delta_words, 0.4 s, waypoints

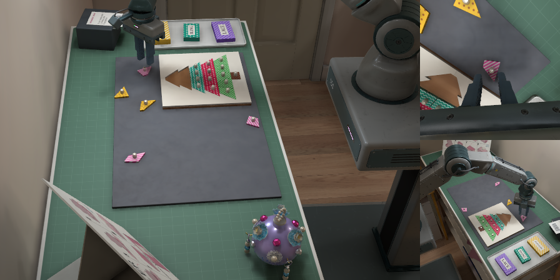R -151 867 1290, 1 100 0, -77 0 64, 25. Camera 924, 2 67 74, 100 -3 0

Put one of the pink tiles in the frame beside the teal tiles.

R left 4 down 3 away 1 tipaway 0
